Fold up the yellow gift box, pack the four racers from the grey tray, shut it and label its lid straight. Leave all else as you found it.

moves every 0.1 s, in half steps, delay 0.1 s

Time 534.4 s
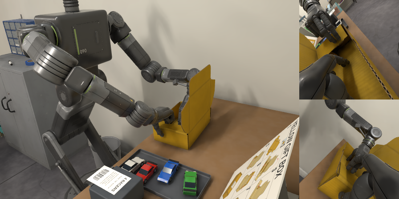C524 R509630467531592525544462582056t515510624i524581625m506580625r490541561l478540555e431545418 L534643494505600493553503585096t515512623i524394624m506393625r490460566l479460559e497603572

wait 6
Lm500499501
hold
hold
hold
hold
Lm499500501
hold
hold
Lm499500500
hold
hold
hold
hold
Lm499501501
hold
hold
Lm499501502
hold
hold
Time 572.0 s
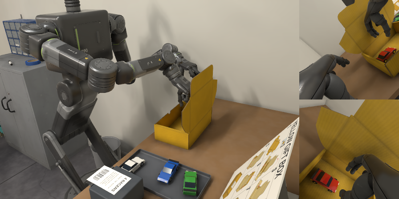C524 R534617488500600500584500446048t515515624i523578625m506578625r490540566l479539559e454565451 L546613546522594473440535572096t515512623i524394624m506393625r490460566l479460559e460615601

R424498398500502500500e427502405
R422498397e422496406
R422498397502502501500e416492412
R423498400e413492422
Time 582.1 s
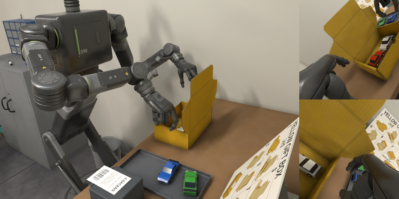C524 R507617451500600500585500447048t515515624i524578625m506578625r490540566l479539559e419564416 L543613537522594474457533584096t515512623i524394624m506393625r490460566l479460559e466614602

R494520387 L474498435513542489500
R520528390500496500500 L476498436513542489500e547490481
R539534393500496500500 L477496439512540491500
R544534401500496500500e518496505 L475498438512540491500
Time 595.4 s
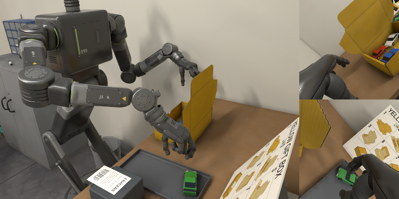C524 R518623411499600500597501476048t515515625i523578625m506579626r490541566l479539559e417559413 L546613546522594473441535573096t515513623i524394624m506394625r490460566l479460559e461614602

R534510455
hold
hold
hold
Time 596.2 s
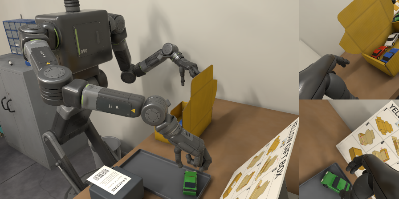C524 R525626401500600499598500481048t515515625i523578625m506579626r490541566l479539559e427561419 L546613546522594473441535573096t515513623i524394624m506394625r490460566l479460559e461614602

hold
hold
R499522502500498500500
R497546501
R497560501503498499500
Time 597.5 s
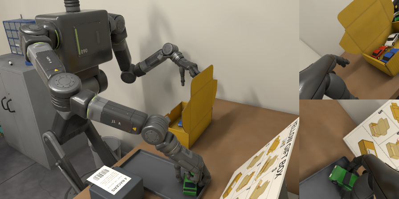C524 R525641402500600501598500483048t515515625i523578625m506579626r490541566l479539559e430569425 L546613546522594473441535573096t515513623i524394624m506394625r490460566l479460559e461614602

R498496499
R499494497
hold
R498496499
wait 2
Rt500503500i500497500m500496500
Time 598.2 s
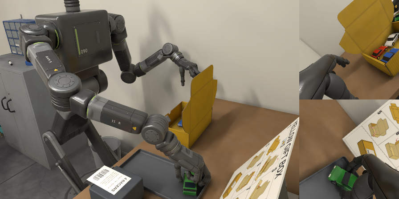C524 R525641401500600501598500483048t515515625i523578625m506579626r490541566l479539559e430569425 L546613546522594473441535573096t515513623i524394624m506394625r490460566l479460559e461614602

Rt500505500i500495500m500494500
Rt500505500
Rt500505500i500495500m500494500
Rt500505500i500495500m500494500
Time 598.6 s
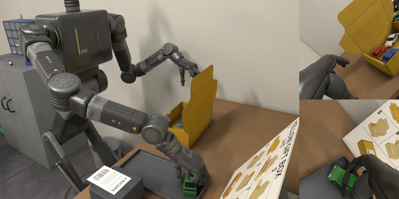C524 R525641401500600501598500483039t515519625i523573625m506573626r490541566l479539559e430569424 L546613546522594473441535573096t515513623i524394624m506394625r490460566l479460559e461614602

Rt500500499i500499500m500499500
Rt500507498i500498499m500497498r500500499
Rt501514497i500495499m500495497r500500497l500500497
Rt501519496i499492498m500492497
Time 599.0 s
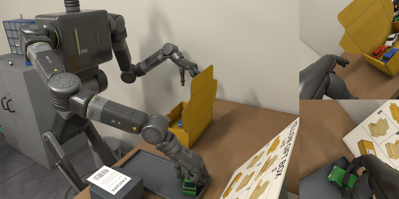C524 R525641401500600501598500483037t515520624i524572625m506571626r490541566l479539559e430569424 L546613546522594473441535573096t515513623i524394624m506394625r490460566l479460559e461614602

R498496499r500500497l501500497
R497486501i499492498m500491497r500500497l501501498
R496450503l501501498e487468474
R493412508t502517497r500500497l500500498
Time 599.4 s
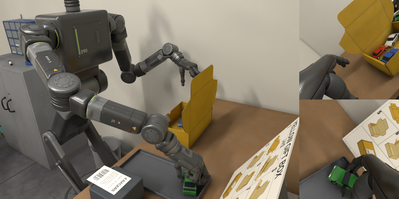C524 R525640401500600501598500483035t515521624i523571625m506571625r490541562l479540556e430569424 L546613546522594473441535573096t515513623i524394624m506394625r490460566l479460559e461614602

R475404532500504500500l500500498
R454424559499508502500m499491498r500501497l500500498
R434450582499512502500
R430464589500514500500r500501497l500501498
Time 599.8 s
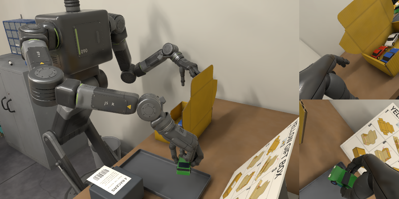C524 R520624408500600500598500479035t515521624i524571625m506571625r490541559l479540553e421559415 L546613546522594473441535573096t515513623i524394624m506394625r490460566l479460559e461614602

R428472597503516499500
R430476596502514501500
R435476601502514501500t501517496r500501499l500501499
R447478603500516500500e492504498
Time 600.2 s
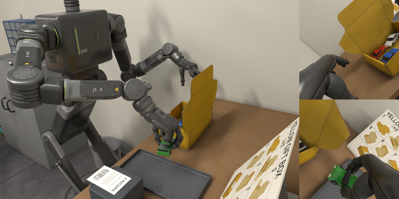C524 R507619426500600500595500470035t515521624i524571625m506571626r490542557l478541551e410558410 L546613546522594473441535573096t515513623i524394624m506394625r490460566l479460559e461614602

R475484612500518500500e526510510
R505490615501516503500e563516526
R534494615501516503500e589522542
R552498609502516501500e600522555
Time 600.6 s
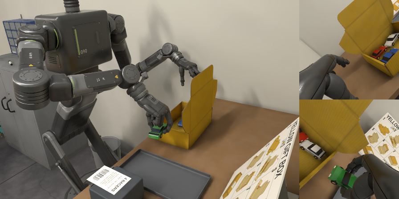C524 R503616446500600500592500460035t515521624i523571625m506571626r490542556l478542551e412560411 L546613546522594473441535573096t515513623i524394624m506394625r490460566l479460559e461615602

R558500605500516500500e603522566
R557502603500514500500e599520573
R557500603500514500500e597516581
R555500599500514500500e589510584
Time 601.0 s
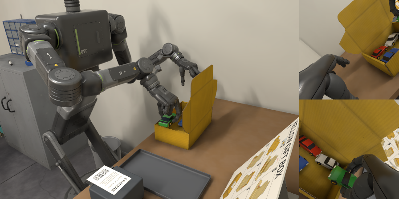C524 R514617466500600500587500451035t515521624i523571625m506571626r490542556l478542551e431564423 L546613546522594473441535573096t515513623i524394624m506394625r490460566l479460559e461614602

R537498566e557508559
Re524504527
hold
R496498495
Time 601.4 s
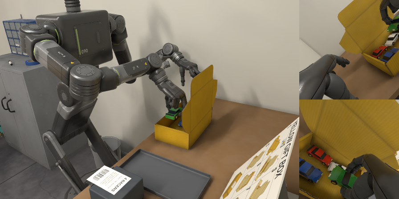C524 R521617478499600500584500446035t515521624i523571625m506571626r490542556l478542551e443565434 L546613546522594473441535573096t515513623i524394624m506394625r490460566l479460559e461614602

hold
hold
hold
R500500500
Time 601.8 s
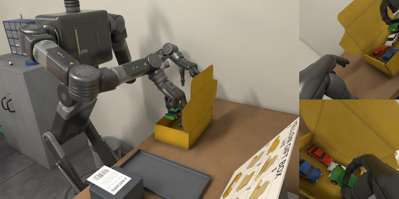C524 R520617477500600500584500446035t515521624i523571625m506571626r490542556l478542551e443566434 L546613546522594473441535573096t515513623i524394624m506394625r490460566l479460559e461614602

hold
hold
hold
hold
R498536499
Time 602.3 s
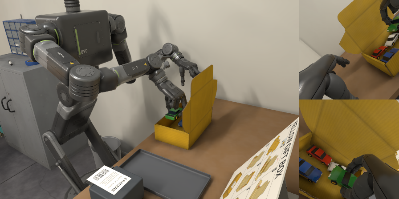C524 R521617477500600500585500447035t515521624i523571625m506571626r490542556l478542551e443566434 L546613546522594473441535573096t515513623i524394624m506394625r490460566l479460559e461614602

R498574499500502500500
R496602500e491546520
R497596501e491540520
R497578501
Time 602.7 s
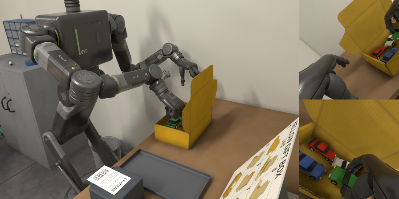C524 R520631477499600500584501446035t515521624i523571625m506571626r490542556l478542551e442571436 L546613546522594473441535573096t515513623i524394624m506394625r490460566l479460559e461614602

R498556499
R498530499
R498512499
hold
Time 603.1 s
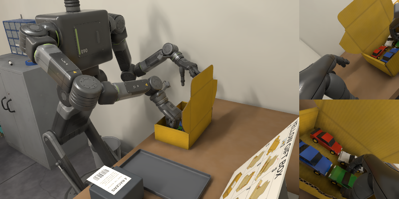C524 R520641477500600500584500446035t515521624i523571625m506571626r490542556l478542551e440576439 L546613546522594473441535573096t515513623i524394624m506394625r490460566l479460559e461614602

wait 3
Rt500517496
R497498496
hold
hold
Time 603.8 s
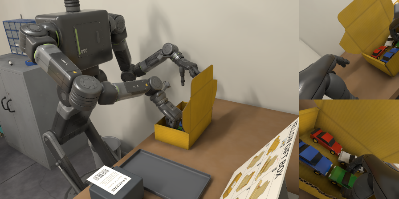C524 R520641477500600500584500446035t515521624i523571625m506571626r490542556l478542551e440577439 L546613546522594473441535573096t515513623i524394624m506394625r490460566l479460559e461614602

hold
Rt500513497i499494499m500493498
R498496499t500504499i500498499m500498499
Rt500499500i500501500m500501500
Rt500499500i500502500
Rt500499500i500502500m500502500
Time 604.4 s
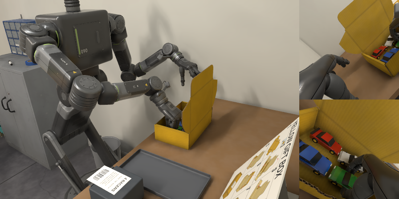C524 R520641477500600500584500446037t514520624i523572625m506572626r490542556l478542551e440577439 L546613546522594473441535573096t515513623i524394624m506394625r490460566l479460559e461614602

Rt500498500i500502500m500502500
Rt500495500i500505500m500507500r500499501l500499501
Rt500496500m500505500r500497503
Rr500498506l501498505
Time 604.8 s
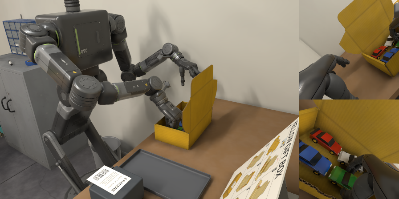C524 R520641477500600500584500446043t514517624i523575625m506575626r490542556l478542551e440576439 L546613546522594473441535573096t515513623i524394624m506394625r490460566l479460559e461614602

Rt501500500m500502499l501499503
Rl501499506
Rr500500502
R498490499r500500502l500499504
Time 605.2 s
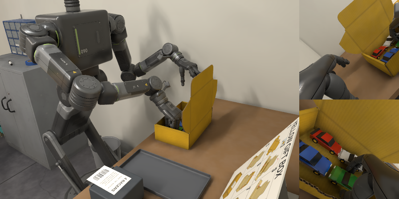C524 R520641477500600500584500446048t515515624i523578625m506578625r490540562l479540555e440576439 L546613546522594473441535573096t515513623i524394624m506394625r490460566l479460559e461614602

R498454499r500500502l500500502
R500414500r500500502l500500501e509460480
R500388500r500500502e512446475
R498390499m500499500
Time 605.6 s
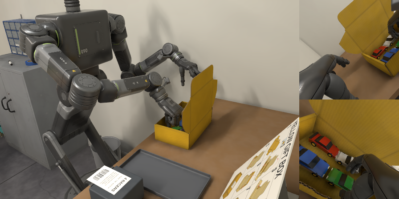C524 R520634477500600500584500446048t515515624i523578625m506579625r490540564l478539559e441574437 L546613546522594473441535573096t515513623i524394624m506394625r490460566l479460559e461614602

R498426499
hold
hold
hold
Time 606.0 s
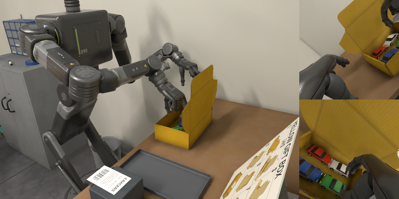C524 R520619477500600500584500446048t515515624i523578625m506578625r490540566l478539559e442567435 L546613546522594473441535573096t515513623i524394624m506394625r490460566l479460559e461614602

hold
hold
R492484507492500486500t500494500i500506500m500506500 L493492471487502490500t500493501i500505501m500506500
R484468512482500474500t500489500i500512500m500512500 L487488445474506481500t500488501i500511501m500511500
R479458518478500465500t500485500i500515500m500515500 L480486425466508474500t500493502i500502501m500503500r500500499
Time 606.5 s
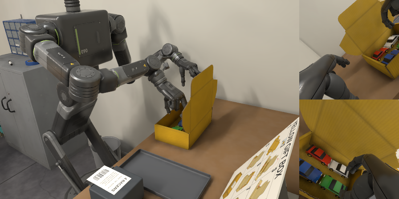C524 R520617478504600497584495446054t515513624i523581625m506581625r490540566l478539559e442567435 L546612543525592468443540571096t515510623i524398625m506397625r490460566l479460559e461615602

R480456516478500465500 L480486425464508473500t500490502i500502501m500503500r500500498l500500499e453506490
R484458516478500465500i500505500 L483488424464508473500t499500500i500504500m500504500r499500500l500501501e468498517
R487458516478500465500e509492505 L484490425463508475500i500502500m500505500r500500501e478494522
R490460513478500465500m500501501e511492509 L484490425463510475500t500502498i500501498r500500501l500500501e482500504
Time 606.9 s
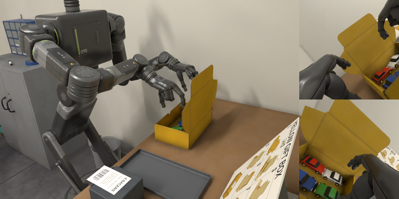C524 R518610480524596485581471448079t515500624i523594625m506594625r490540566l478539559e442566434 L543610530535579450454561564082t515499626i524403627m506403625r490460565l479461559e452616599

R495460509478500465500e511492509 L485492428465508476500t500499500i500500499e490500501
R503462504477500467500e512494511 L488510443474506481500t500498500i500503499e499496513
R509460500476500466500e514492512 L492530466484502487500t500494501i500501501m500503500r500500499e499496513
R515460497477500464500e515490510 L496546486t500499500i500501500m500501500r500500499
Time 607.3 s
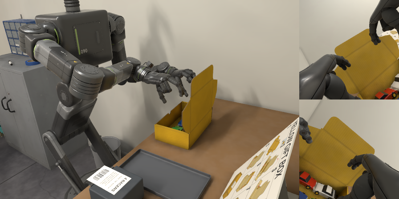C524 R518603482545585472571447454080t515499624i524594625m506595626r490540566l478539559e444565436 L541608516543560433467580551081t515501625i524405625m506405625r490460566l479461560e450616600

R520460493478500465500 L498546495t500501500r500499500
R523462492478500465500e508502511 L499530497m500499500r500500501
R525460489478500465500e500514509 Lm500499500
R525464489478500465500e495524509
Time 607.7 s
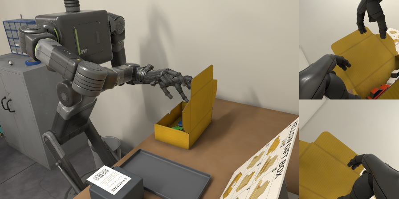C524 R523593481564564459554423465080t515499624i524594625m506595626r490540566l478539559e447564438 L541616514544557431469582548075t515496625i524406625m506406625r490460566l479461560e449616600

R527464488478500465500e495526509 L499504497t500506499
R530462487478500465500e494526510 Lt500508499
R533464486478500465500e494526510 Lt500509498
R541470479482500471500e491528509 Lt500510498
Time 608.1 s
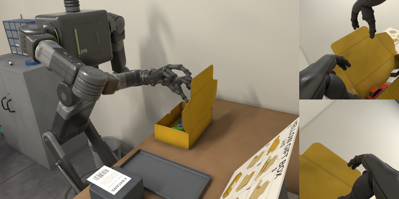C524 R528587479575545452538411476080t515499624i524594625m506595626r490540566l478539559e446568440 L541616514544557431469582548074t515495625i524406625m506406625r490460567l479461560e449616600

R551482471487500479500e495522509 Lt499511498
R558490461492500489500 Lt500512499
R558500461
R538500473 Lt500513498
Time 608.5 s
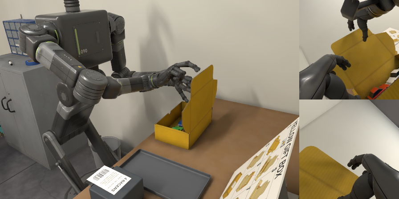C524 R538582473581528448524404485080t515499624i524594625m506595626r490540566l478539559e445572442 L541616514544557431469582548076t515496625i524406625m506406625r490460567l479461560e449616600

Lt500514498
R502498497 Lt500514497
Lt500515497
Lt500516497
R498500499
hold
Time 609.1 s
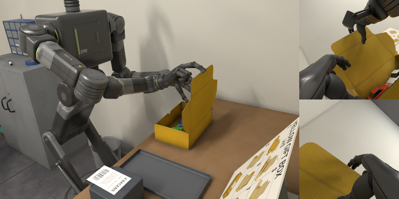C524 R542582470581528448524404485080t515499624i524594625m506595626r490540566l478539559e446572442 L541616514544557431470582548077t515498624i524406625m506406625r490460567l479461560e449616600

hold
R500502500
hold
R500500500 Lt501515497
hold
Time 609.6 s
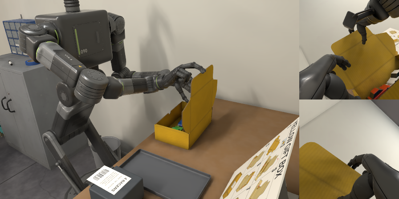C524 R542582471581528448524404485080t515499624i524594625m506595626r490540566l478539559e446572442 L541616514545557431470582548077t515498624i524406625m506406625r490460567l479461560e449616600

Lt501514496
R499506497
R501520498499500497500
R502528497494500490500 Lt502516497
R507522495487500479500 Lt501517497
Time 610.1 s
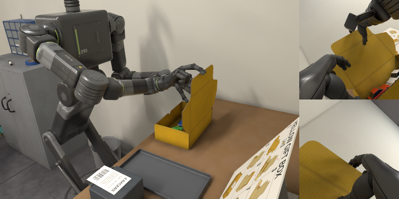C524 R542585470581527448523404485081t515499624i524594625m506595626r490540566l478539559e446573443 L541616514545557431470582548078t515498623i524406625m506406625r490460567l479461560e449616599

R508516493482500471500e512514532 Lt501514497
R511514492481500469500i500496501e511520538 Lt501516497
R507518495484500475500i500494501e501530535 Lt501513497
R499526497492500489500i500493501e491534525 Lt501516497
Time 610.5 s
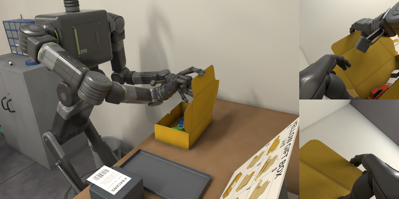C524 R544586470584507446505400496083t514500624i524599624m506595626r490540566l478539559e447576448 L541616514545557431470582548079t515500623i524406625m506406625r490460567l479461560e449616599

R496528500i500492501m500498499e489524512 Lt501513497
Ri500489502 Lt501516497
Rt501498500i500485503m500495500
Rt501497500i499482504m500493500 Lt501512497
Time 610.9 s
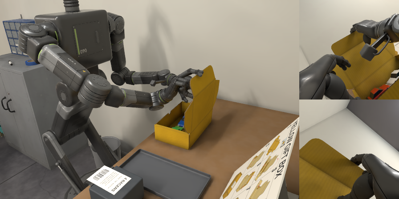C524 R543588470584503446502400498086t515501624i524604623m506599625r490540566l478539559e446580451 L541616514545557431470582548079t515500623i524406625m506406625r490460567l479461560e449616599

Ri499480504m500492501 Lt501512497
R499518497t500494500i499482505m500495501
R489526503500500504500t500488498i499485505m500501501
R478534511t500489498i499486505m500506501
R472542514502500505500t500494499i499486505m500505501
R472544514503502506500
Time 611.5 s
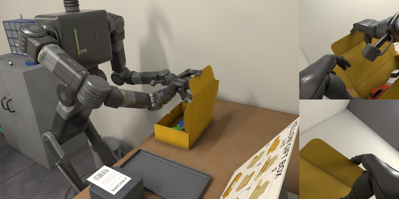C524 R542589471584503447502400498096t515491624i524609623m506603625r490540566l478539559e445581451 L541616514545557431470582548079t516500622i524406625m506406625r490460567l479461560e449616599

R474546513502502508500i499481505
R474542513502502508500m500500499
R475540511502500508500i500492502 Lt500512498
R478538511505500507500i500498500
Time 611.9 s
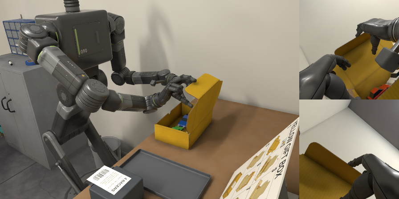C524 R536596475584506446505400496096t515487623i523595627m506606626r490540566l478539559e443585452 L541616514544557431470582548079t516500622i524406625m506406625r490460567l479461560e449616600

R485524506i500503499 Lt499512498
Ri500504499 Lt499513498
Ri500506498
Ri500507498 Lt499512497
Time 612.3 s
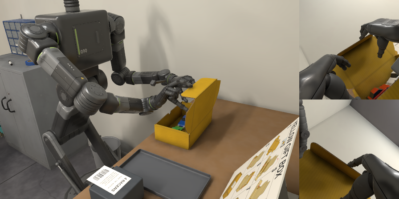C524 R532601477584510447508400494096t515488623i523595627m506606625r490540566l478539559e441588452 L541616514544557431470582548079t516500623i524406625m506406625r490460567l479461560e449616600

Ri500507498 Lt499512497
Ri500506498 Lt499513497
R502502497i500504498 Lt498515497
Ri500502499
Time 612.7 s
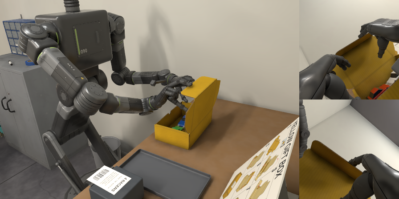C524 R532601477584510446508401494096t515487623i524605624m506606625r490540566l478539559e441588452 L541616514544557431469582548079t516500622i524406625m506406625r490460567l479461560e449616600

R501502498501500503500
R498506499508500511500
R495510502513500521500
R492514502518500529500
